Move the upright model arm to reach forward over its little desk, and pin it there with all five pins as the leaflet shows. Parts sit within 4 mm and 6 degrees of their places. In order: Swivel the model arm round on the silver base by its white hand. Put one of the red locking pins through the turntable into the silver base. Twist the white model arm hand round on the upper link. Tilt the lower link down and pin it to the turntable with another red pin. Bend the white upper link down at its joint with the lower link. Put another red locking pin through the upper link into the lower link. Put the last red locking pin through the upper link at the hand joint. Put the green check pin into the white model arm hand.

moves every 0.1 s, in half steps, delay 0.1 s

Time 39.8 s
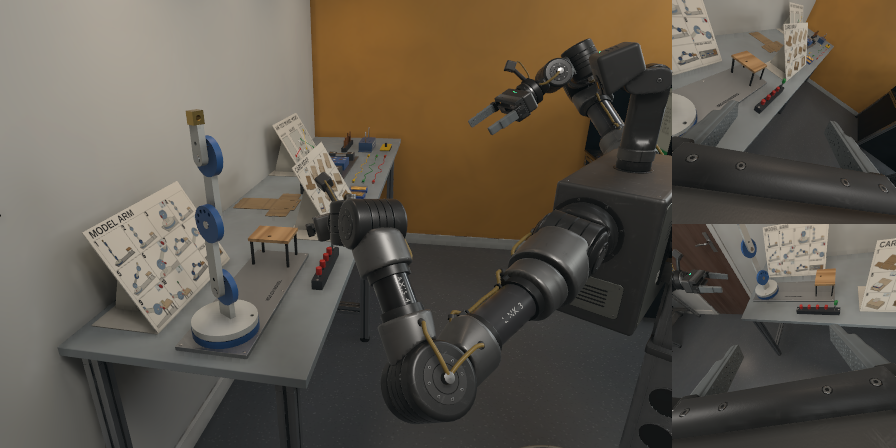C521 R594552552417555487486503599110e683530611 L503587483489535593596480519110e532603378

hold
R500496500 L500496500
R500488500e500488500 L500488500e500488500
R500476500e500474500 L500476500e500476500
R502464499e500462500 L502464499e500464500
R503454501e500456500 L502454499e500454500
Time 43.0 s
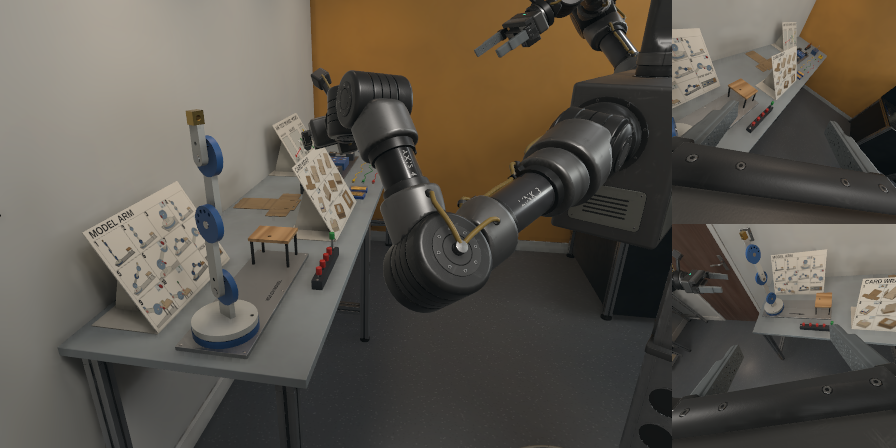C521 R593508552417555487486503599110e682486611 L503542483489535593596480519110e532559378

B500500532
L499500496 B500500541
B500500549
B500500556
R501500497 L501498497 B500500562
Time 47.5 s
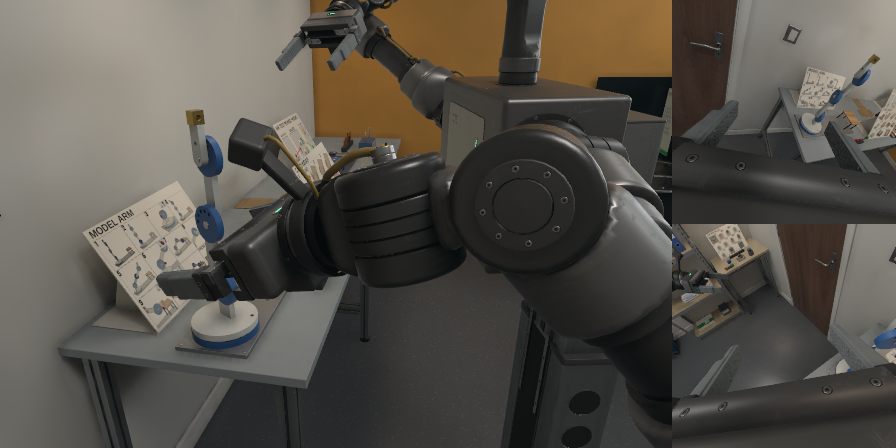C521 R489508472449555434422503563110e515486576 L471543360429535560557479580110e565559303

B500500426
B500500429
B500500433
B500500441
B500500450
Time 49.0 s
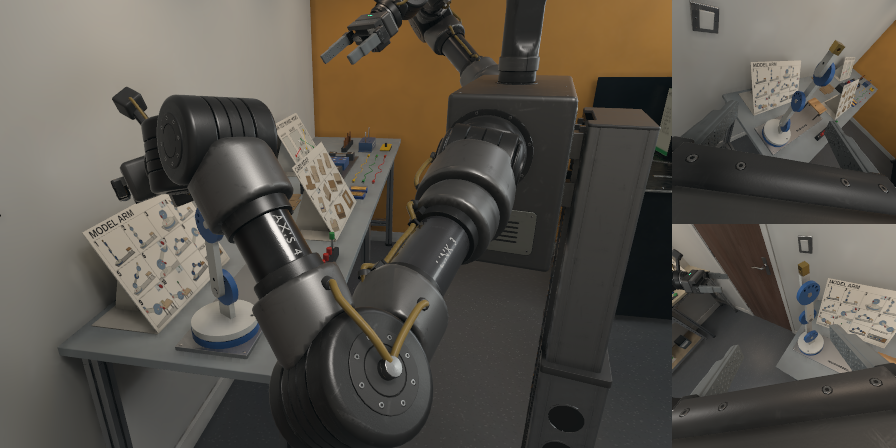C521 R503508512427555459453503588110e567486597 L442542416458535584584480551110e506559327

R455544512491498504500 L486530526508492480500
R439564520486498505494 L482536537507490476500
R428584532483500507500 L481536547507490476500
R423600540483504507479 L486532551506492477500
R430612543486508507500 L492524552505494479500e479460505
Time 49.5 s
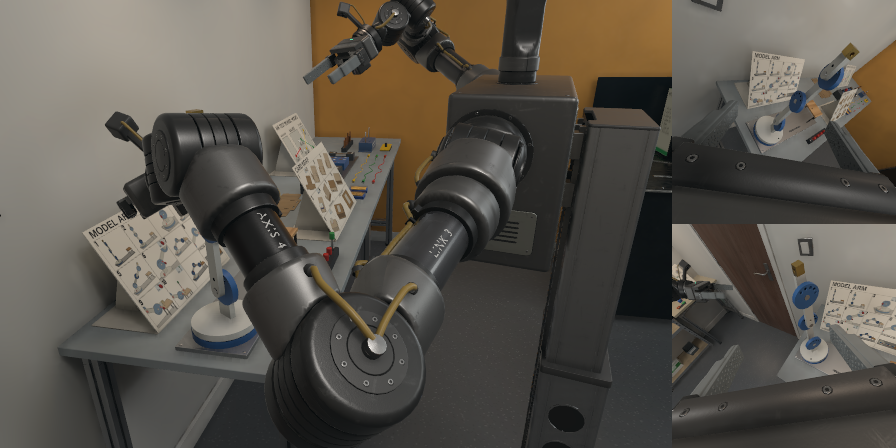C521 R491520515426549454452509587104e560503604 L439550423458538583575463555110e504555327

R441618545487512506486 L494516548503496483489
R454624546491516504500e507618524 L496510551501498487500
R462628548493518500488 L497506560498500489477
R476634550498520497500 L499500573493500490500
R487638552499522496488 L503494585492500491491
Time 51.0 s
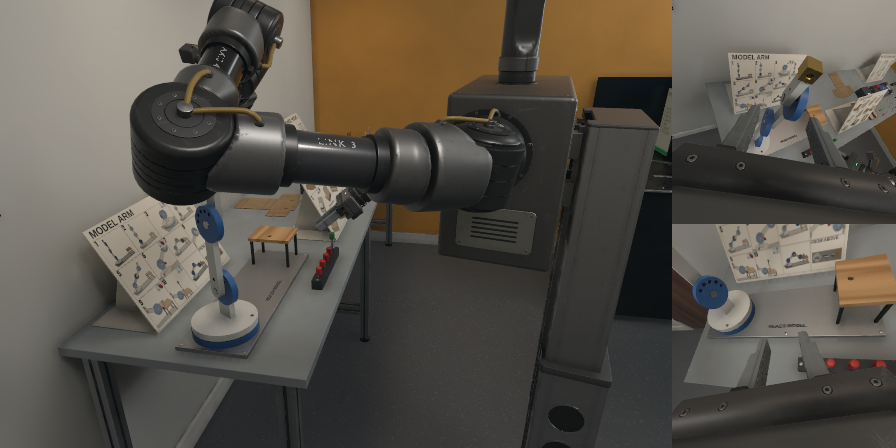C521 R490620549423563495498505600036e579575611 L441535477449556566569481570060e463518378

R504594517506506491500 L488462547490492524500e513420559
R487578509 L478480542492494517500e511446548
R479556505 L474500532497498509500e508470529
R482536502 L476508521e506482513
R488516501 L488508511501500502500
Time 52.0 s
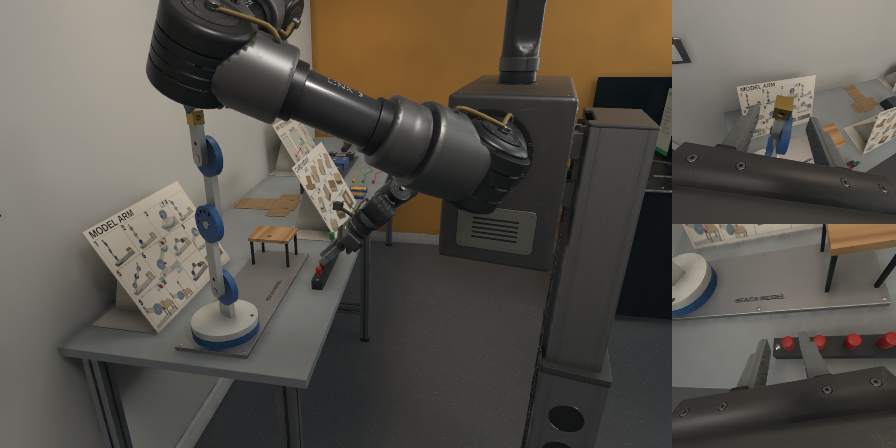C521 R490645554427568502503501600036e584588605 L437527490436550558567500574060e466499392

R496512501 L492508506e501498504
R491524501 L483514514500500500482e498502508
R487536502502502499497 L474520522
R487538502 L469524526
R489530502 L471524525
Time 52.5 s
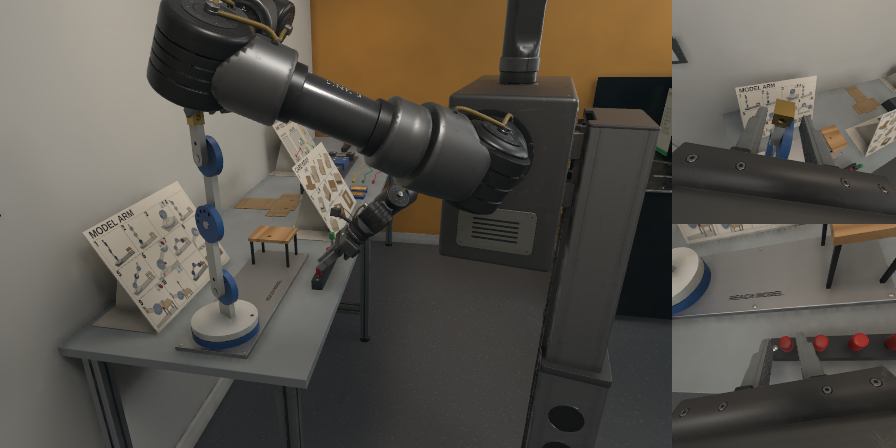C521 R488650554427569502503500600030e583591603 L433531493436550558567500574042e465500394

R494518502 L479516519
R498508501 L490510510
L498502504
hold
L500500500
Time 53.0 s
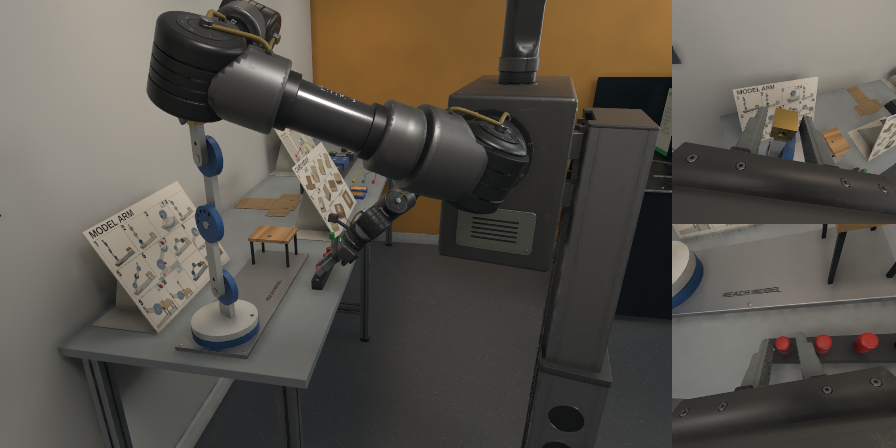C521 R487654554427569503503500600030e582593602 L429534497436550558567500574042e463504397

R498500501501500502470 L500500500500500500460
L500500500500500500460
R500500500500500500500 L500498500500500500460
L500498500500500500469
R500498500
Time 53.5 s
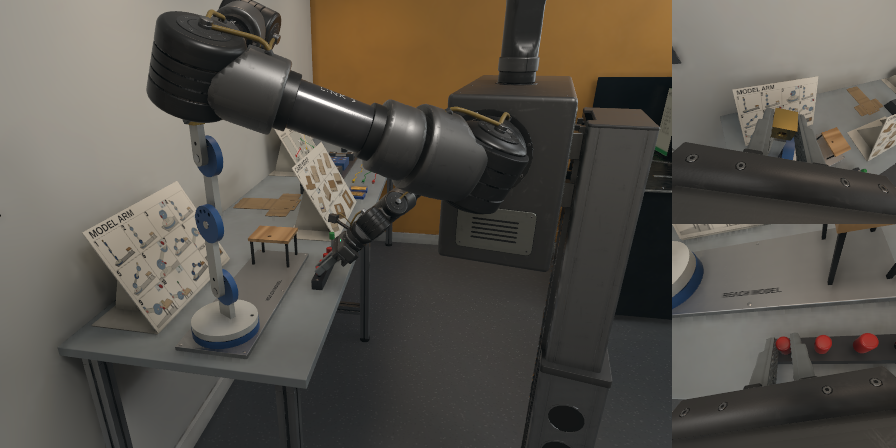C521 R486654554427568503503500600017e583593601 L429534497436550558567500574026e463504397

hold
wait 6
R500492500 L500496500500504500500
R501482497 L500496500500510500500
R498464489500498500500 L501498502500520500500
R493450478 L501498502501528502500
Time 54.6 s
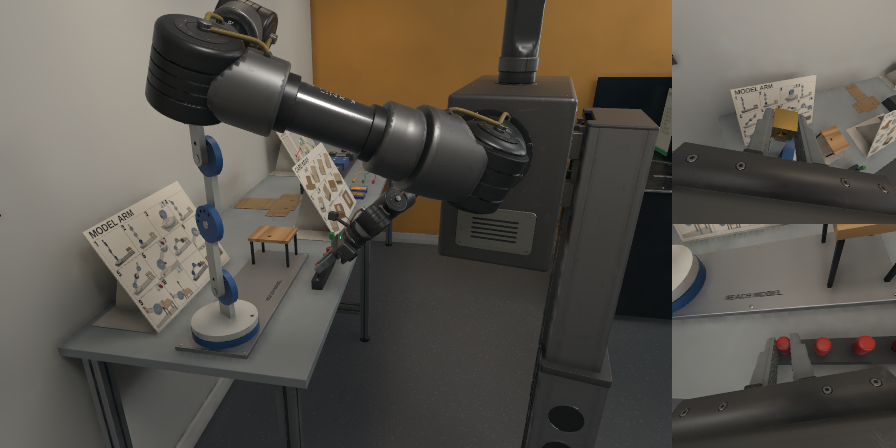C521 R486651554427568503503500600017e582592602 L429534497438551560570500571026e463504396

R483440451500494500500 L501498502501532502500
R474442426497492499500e435488484 L501498502502534499500
R464454408499490498500e415498464 L501498502502534499500
R457468394500490500500e405510446 L501498502502536499500
R450478389500490500500 L501498502502536499500
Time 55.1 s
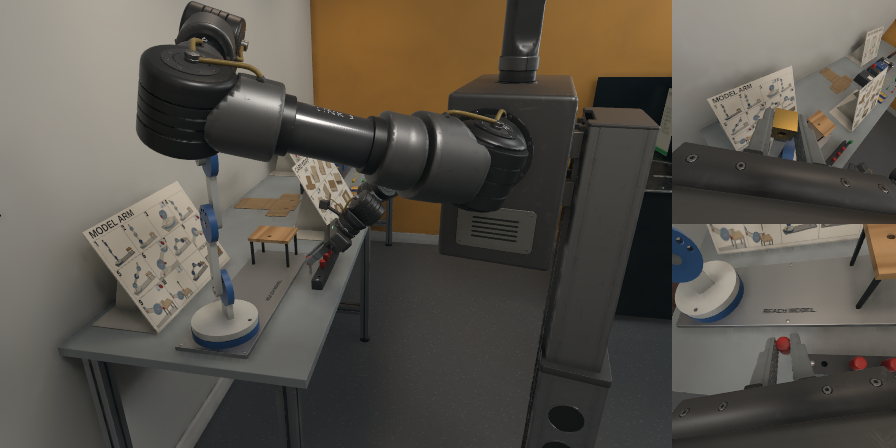C521 R480638538427568498497500600017e570590599 L429534498458550575587500548026e462512386

R447482386500490500500 L501498502502534499500
R443488389500490500500 L503496501502534499500
R442492390500490500500 L503496501502534499500
R438496392500490500500 L503496501502534499500
R433498395500490500500 L503498501502534499500
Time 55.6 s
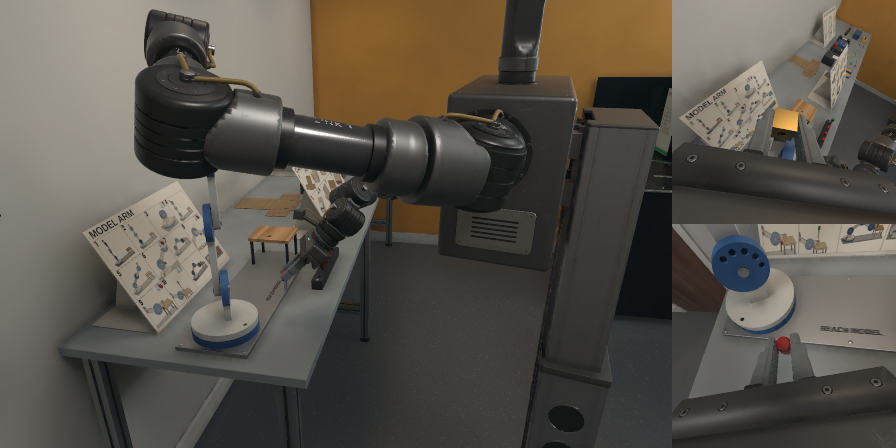C521 R466635510428568492489500599017e547594580 L430534499484550585598500519026e462517384

R428504402500490500500 L501498502500534500500
R422510408500490500500 L501498502500534500500
R421520423500490500500 L501498502500532500500
R428526440498490501500 L501498502500530500500
R446524464 L500498500500522500500
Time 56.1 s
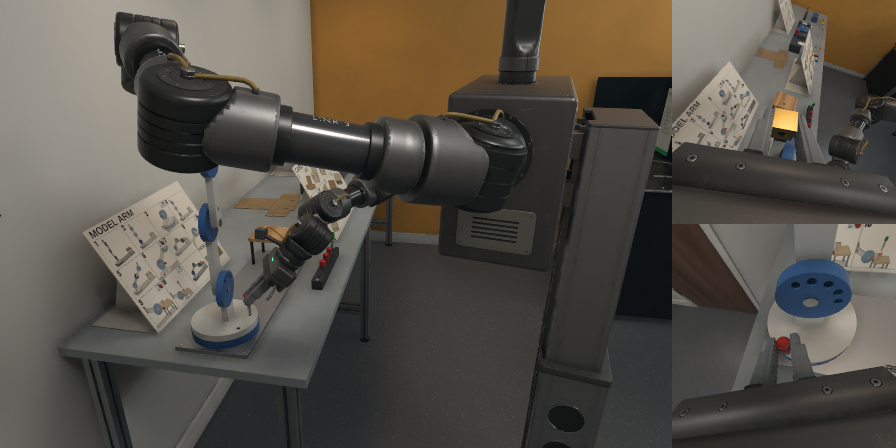C521 R446638486429569486480500598017e530590557 L430534499510550586599500489026e461517388

R464520483499496503500 L500498500500514500500
R482510495 L498498501500506500500
hold
hold
hold
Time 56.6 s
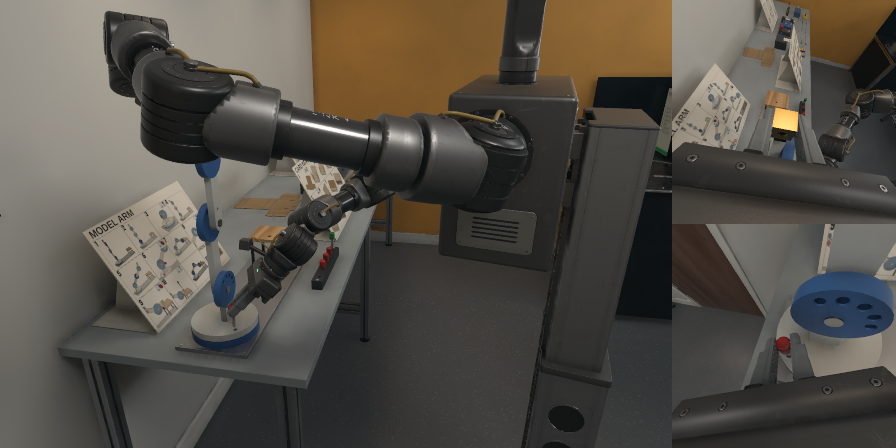C521 R440642483429568484477500597017e526588550 L431534500518550585598500479026e460515392

hold
L498498501
R499502503
R501506502
R503508501
R503510501
R500512500
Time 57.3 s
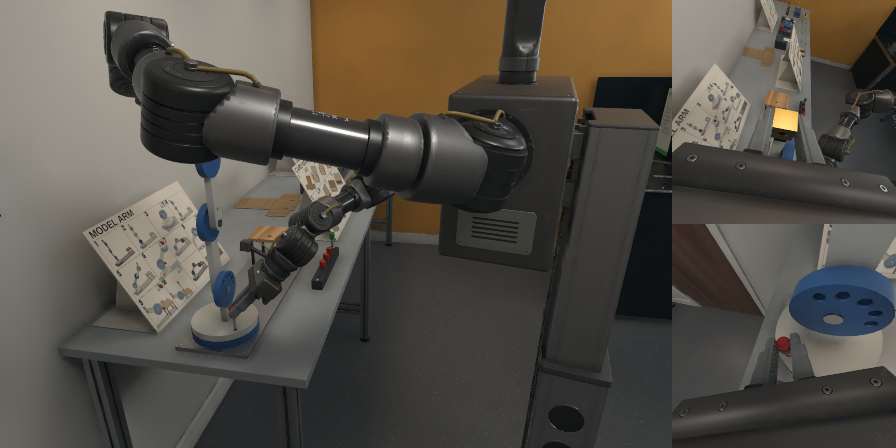C521 R440643483429568484477500597017e526589550 L431534500518550585598500479026e460515393

R500512500
R499512498500498500500
R500512500
R500512500
R501510502
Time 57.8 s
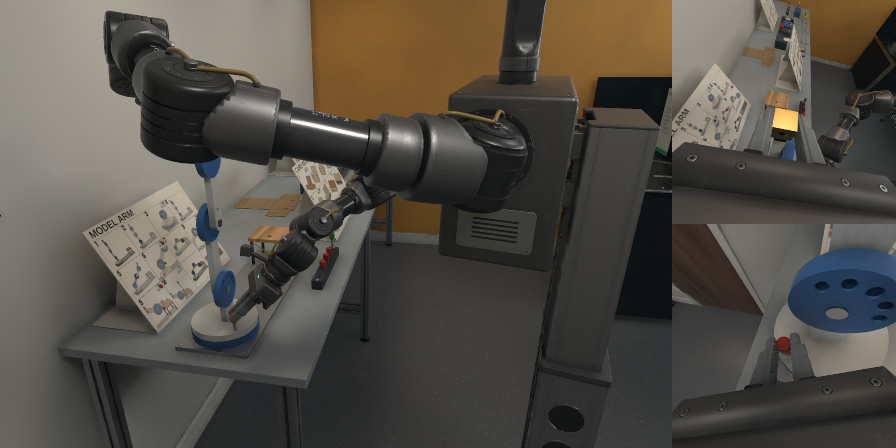C521 R440646483429568483477500597017e527589549 L431534500518550585598500479026e460515393

R501512502
R501512502
R500512500
R500512500
R500512500
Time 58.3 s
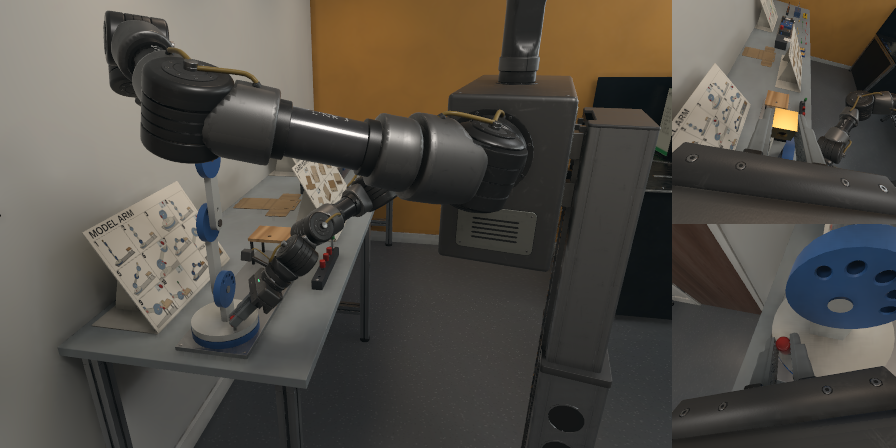C521 R440649483429568483477500597017e527590549 L431534500518550585598500479026e460515393

R500510500
R500510500
hold
hold
hold
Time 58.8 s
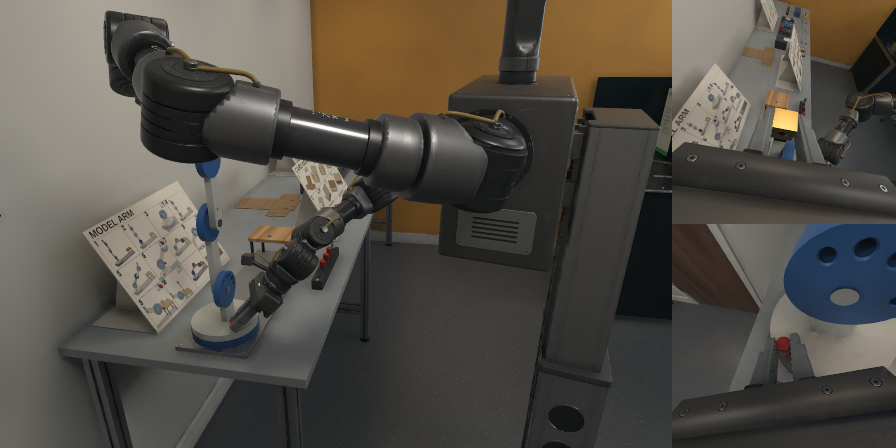C521 R440651483429568483477500597017e527591548 L431534500518550585598500479026e460515393

R501500502499500498515
hold
R500500500500500500500
R500500500
R503498501 L497498499
R511486502500502500500 L498498497503500498500
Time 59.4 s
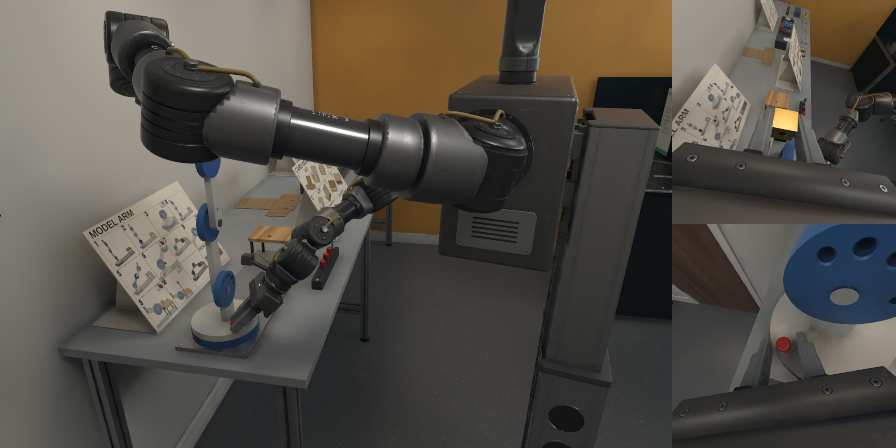C521 R440651483429568483477500597032e527591548 L431534500518550585598500479026e460515393

R526472506 L495498493508500497500
R548458518500504500500 L495498489517500496500
R570448532500508500500 L494498485523500494500
R584450552502510499500 L495498482527500494500
R587460571502510499503 L494500480527500494500
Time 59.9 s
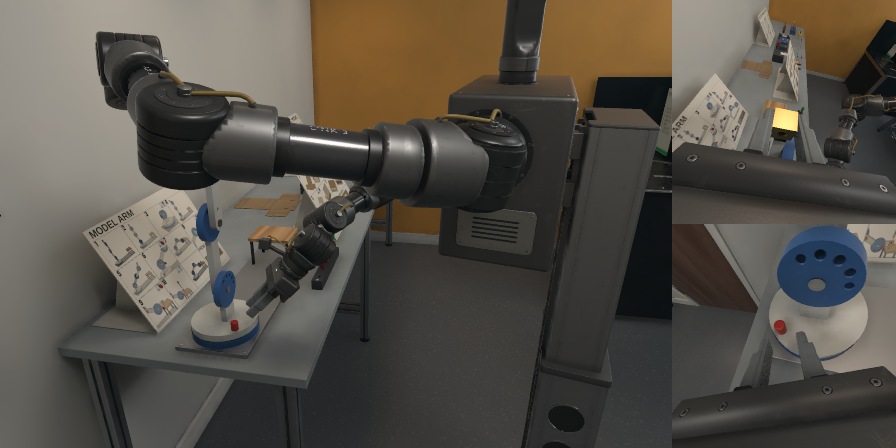C521 R452642487428568486481500598032e531592557 L430534497519538590598500479026e460521388

R585472589499508498500e568522582 L494500480527500494500
R581482600499508498500e576518586 L494502480527500494500
R575490609500510500500e577506588 L494504480527498494500
R568494613500510500500e580494588 L494504480527498494500
R560500616500510500500 L495504482525500495500
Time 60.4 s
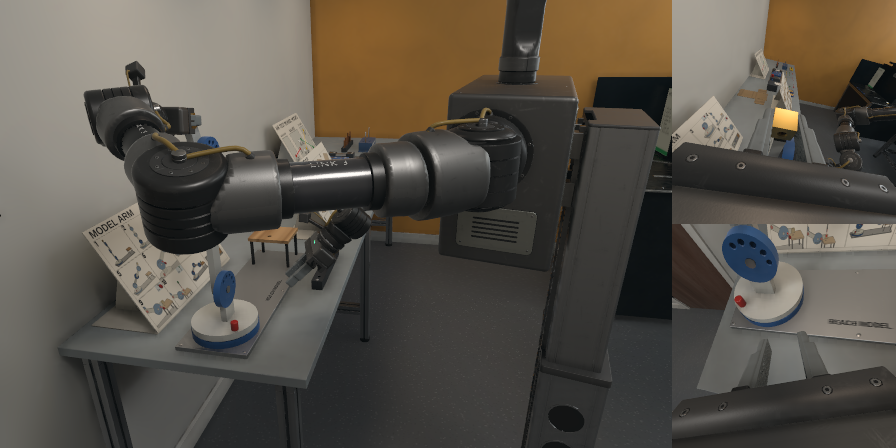C521 R473636511427568492489500599035e548595578 L429534492521514597598500479026e461537378

R554504621502508499500 L494506485521500495500
R548510623502508499500 L495504489515500497500
R543514623500510500500 L495502493509498499522
R536524620500510500500
R530532618500508500500
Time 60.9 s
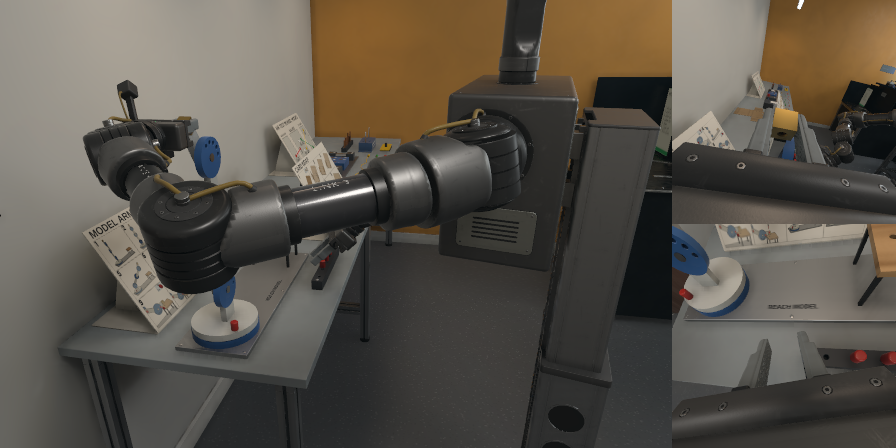C521 R486638542427569498497500600035e571590600 L428535489521499598598500479030e463548375

R520546607500508500500 L500502500
R513556593500508500500
R504556563
R499548534501502502500
R497534514501502502500
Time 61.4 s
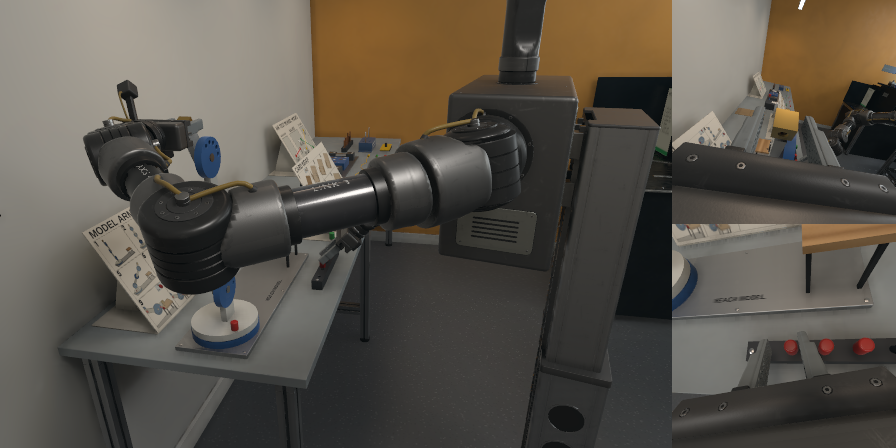C521 R489650564427569502502500600035e588587607 L428535489520499598598500480048e463548375

R496518505
R497508499
hold
hold
hold
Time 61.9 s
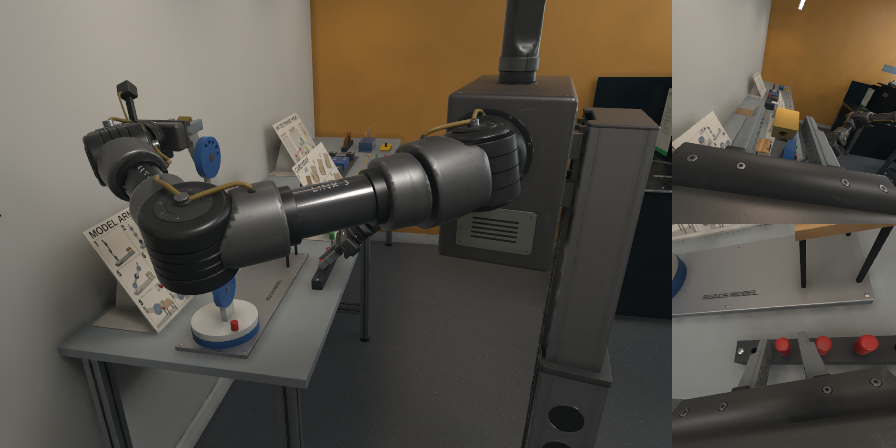C521 R489654565427568502503500600035e589590605 L428535489520499598598500480048e463548375

hold
hold
hold
L501502502
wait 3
L499506484
L495516467502500499497
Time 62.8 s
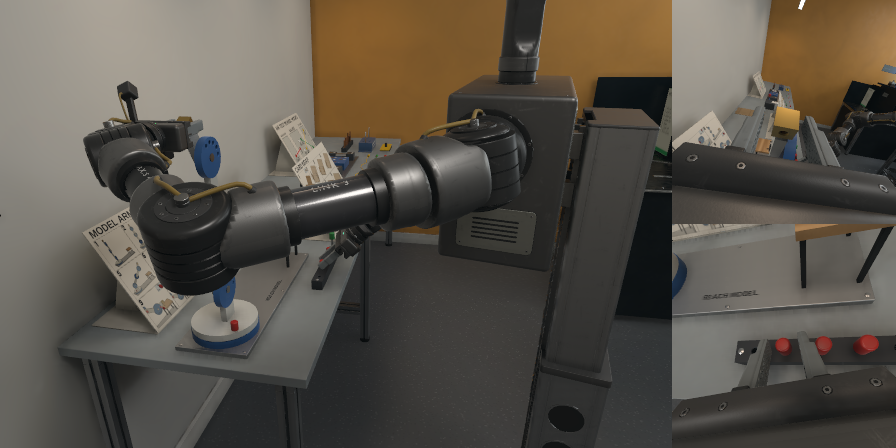C521 R489654565427568502503500600035e589590605 L428536489520499598598500480048e463548375

L488540447
L487566439
L489592445503502498500
L492608460504502499497
L495618479
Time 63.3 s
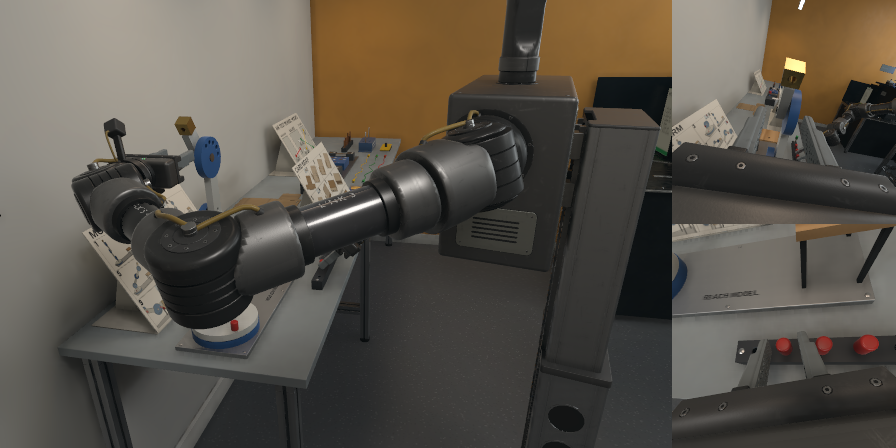C521 R489654565427568502503500600035e589590605 L426551476521497598598500479042e467554367

L501620494502500499500
L505618511503500498500
L507616524
L509604542503500501500
L512586557503500501500
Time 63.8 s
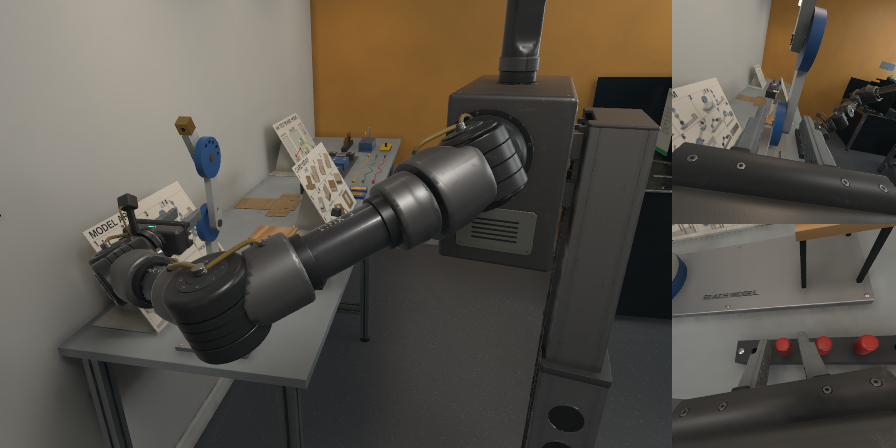C521 R489654565427568502503500600035e589590605 L426581478521494598598500479042e469567370

L515560560502500499500
L513532554
L509512538
L505502521
L501500509
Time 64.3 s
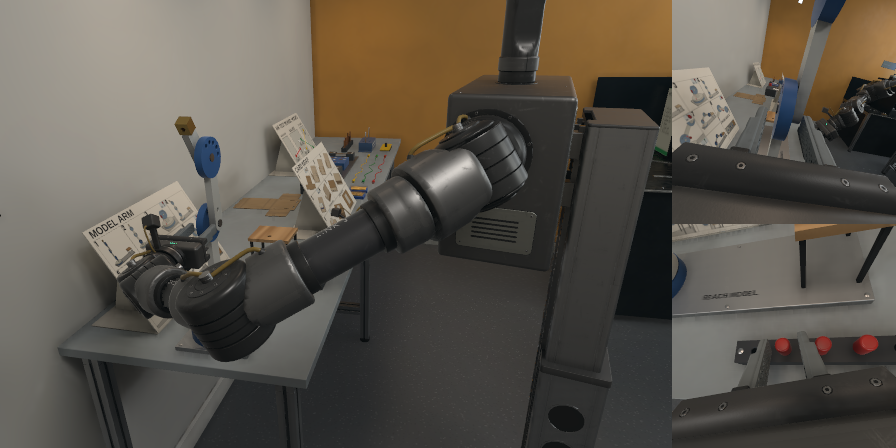C521 R489654565427568502503500600035e589590605 L429592490521493598598500479042e468576381

hold
hold
hold
R502500499498500501491 L502500499500498500481
R502500499498502501466 L501500497501498502460
L499500498501500502460
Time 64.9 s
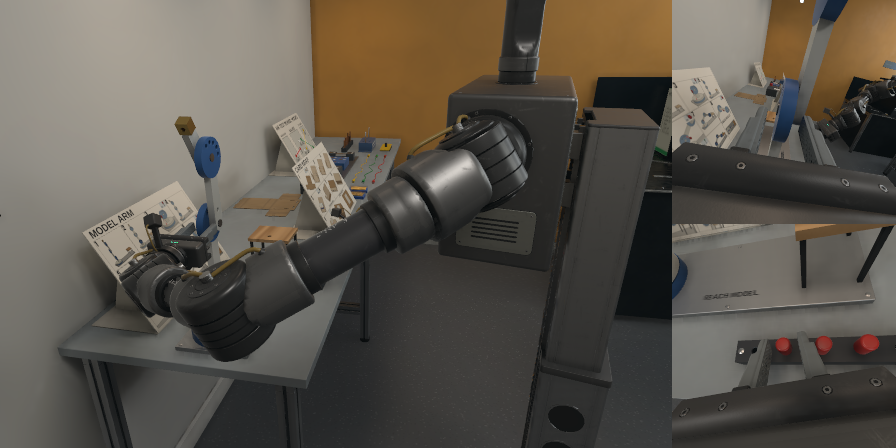C521 R489654565427568502503500600026e589590605 L429592491520493598598500480041e468576382

R500498500 L500498500500500500466
hold
hold
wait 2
R502492499 L501498509496500501500
R502480499 L504498519489500502500
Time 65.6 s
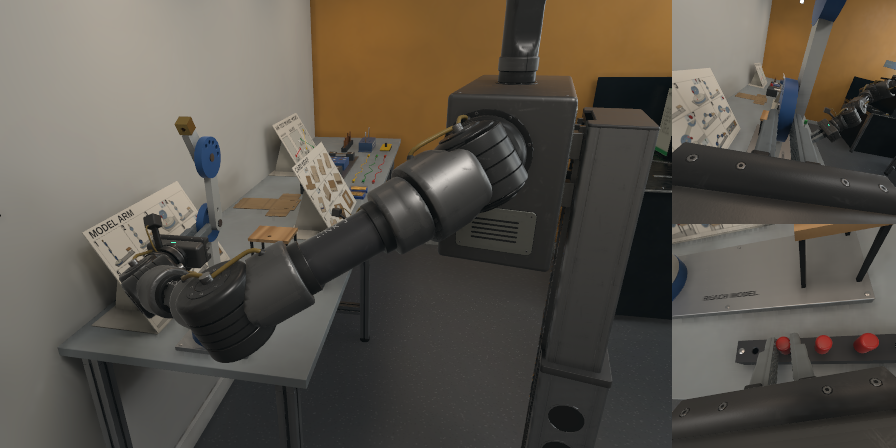C521 R489654565427568503504500600017e589590605 L429592491520493598598500480016e468576381

R499464496493504500500 L508498536479500505500
R496452491483512500500 L510498554468500507500
R491446472462528502500 L512500564462500509500
R485448460442546501500 L514506563464500508500
R476458444427560499500 L513510561464500508500
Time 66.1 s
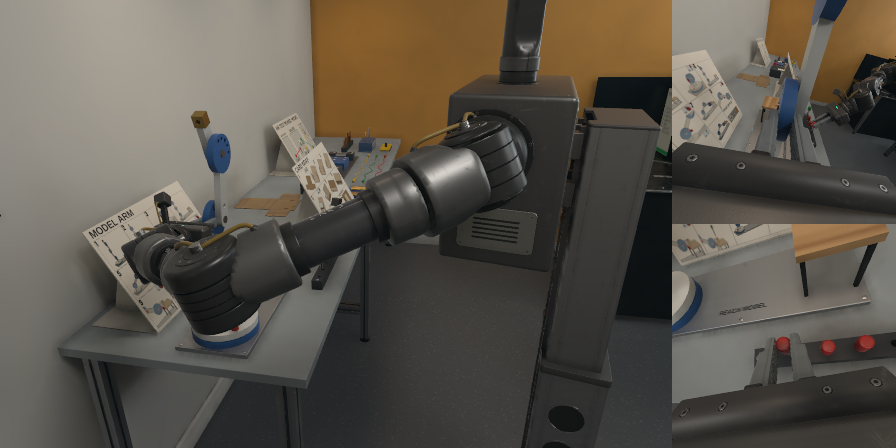C521 R488644563427568502514513598017e588587607 L431592499520515597598500480016e463566385

R470466431417568499500 L513514561464500508500
R468474425411574498500e448534460 L512518560464500508500
R468478425410576496500e448540453 L512522557464500508500
R465482424410574496500e450544445 L511526555464500508500
R466486422409574494500 L512528553464500508500
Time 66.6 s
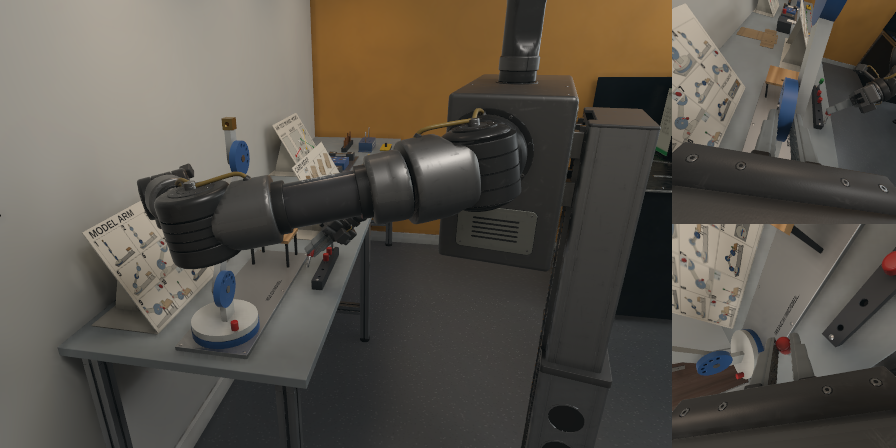C521 R481635545427568496560567544017e577594598 L434595513518548586598500480016e457552401

R464488423409574492500 L511534551462500509500
R462488424409574492500 L509536549464500508500
R462490424408574490500 L508536543468498507500
R461492425410574489500 L507532534473498506500
R458494425409574487500 L505526525479500505500
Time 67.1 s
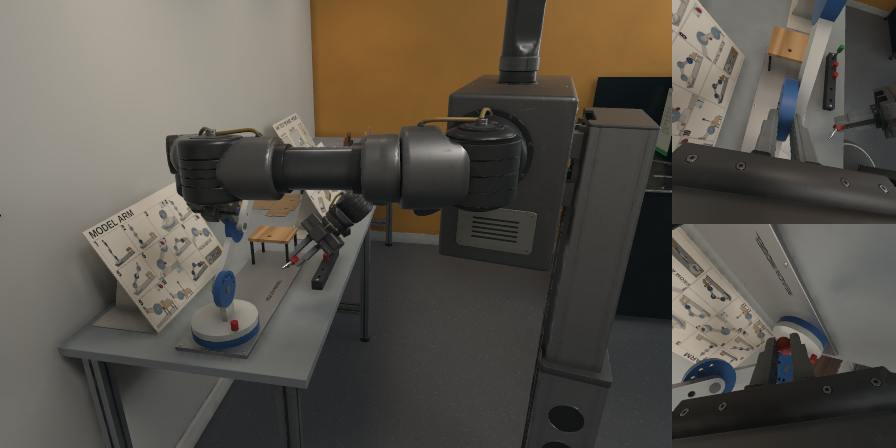C521 R472632526426567489560558445017e567608579 L436603525514574565598500479016e458540426

R456494426411574486500 L504518517488500503500
R453494431412572485500 L501508509494500502500
R449494433414570484500 L499502503
R448496441423562487500
R447498451436552488500
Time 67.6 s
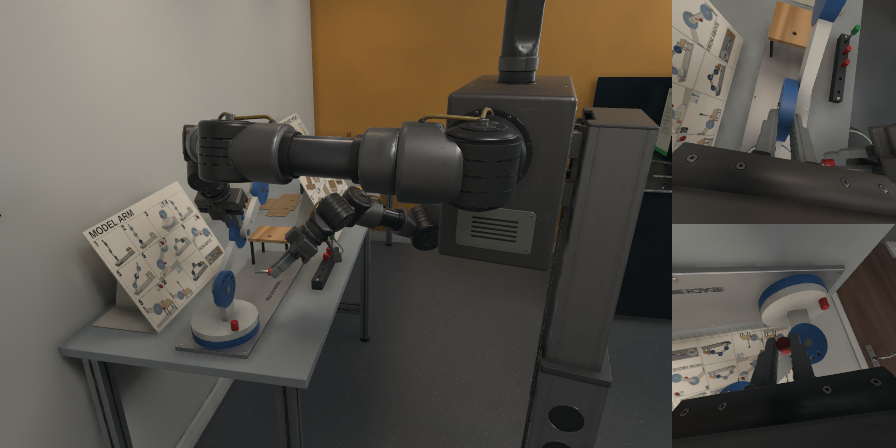C521 R460631507427566483509486401017e562621548 L437607530512583555598500480016e461538437

R455498470461532493500
R470498484481516496500
R484498494493508500500
hold
hold
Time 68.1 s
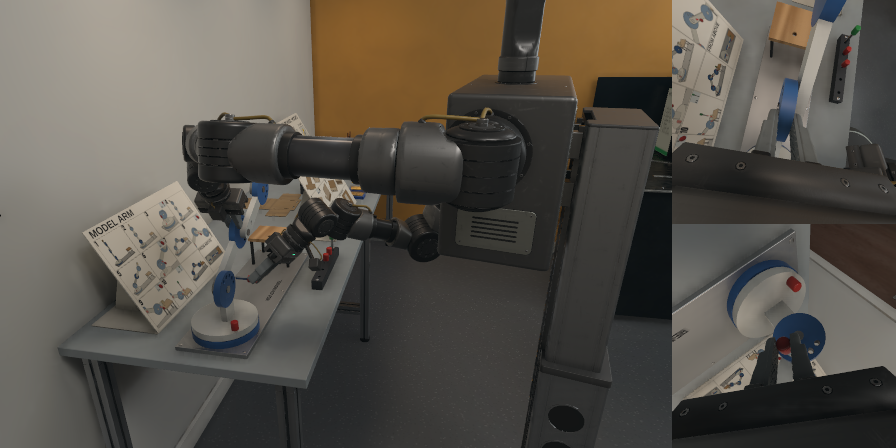C521 R450631500427566481481454413017e558621536 L437607530512582556598500480016e461538437

hold
hold
R497500499
R494500499
R492502498500498500500
R489502498
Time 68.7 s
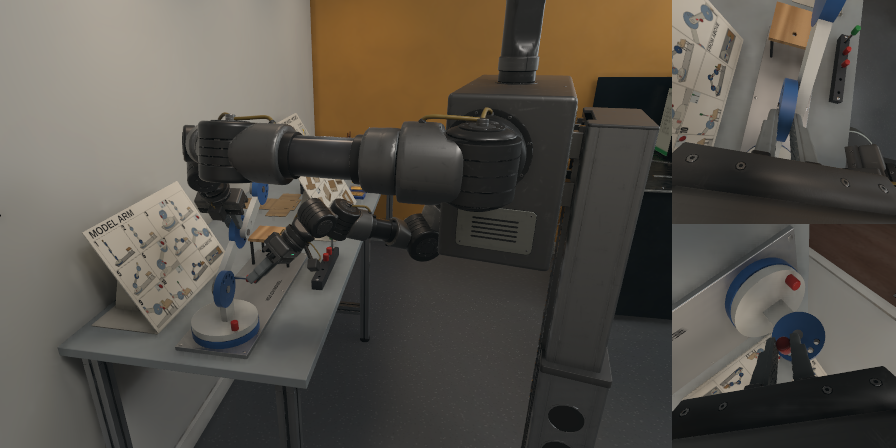C521 R449631500426565482481454413017e557620536 L437607530512582556598500480016e461538437

R490500500
R490498500501500502500
R491498501
R488498501
R488500501
